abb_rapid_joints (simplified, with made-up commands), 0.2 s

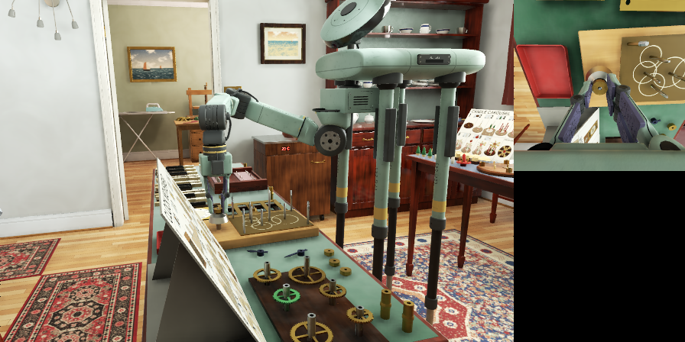R joints 27 111 -91 103 -69 84 164, 669 218 98, 0 1 -100, -100 0 0, 24. Torso joints 618. Base. Camera 805 1211 415, -24 -95 -22, -97 25 -2
MoveAbsJ [27.0,111.2,-91.0,102.5,-69.2,84.3,164.2], v10, fine, tool0;
g_MoveTo 24.3;
Set_torso [618.0];
Set_base [0.0,0.0,0.0];

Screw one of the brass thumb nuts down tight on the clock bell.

MoveAbsJ [26.9,111.2,-91.1,102.5,-69.2,84.3,164.4], v10, fine, tool0;
g_MoveTo 37.8;
Set_base [-0.1,0.0,0.0];
